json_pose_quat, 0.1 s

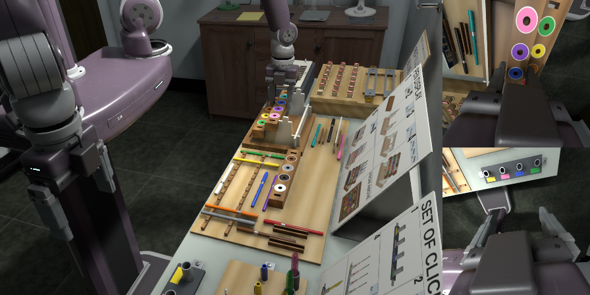R 251 -341 1095, 0 0 -100, 0 -100 0, 94. L 383 398 907, 0 -5 -100, -100 2 0, 44. Base. Camera 612 -634 1459, -33 76 -56, 93 35 -8
{"right": {"position": [0.251, -0.341, 1.095], "rotation": [0.000, 1.000, 0.000, -0.001], "gripper": 0.094}, "left": {"position": [0.383, 0.398, 0.907], "rotation": [0.017, 0.702, -0.712, 0.015], "gripper": 0.044}, "base": [0.000, 0.000, 0.000]}

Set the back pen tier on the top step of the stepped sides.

{"right": {"rotation": [0.000, 1.000, 0.000, 0.000]}, "left": {"position": [0.384, 0.395, 0.921]}}
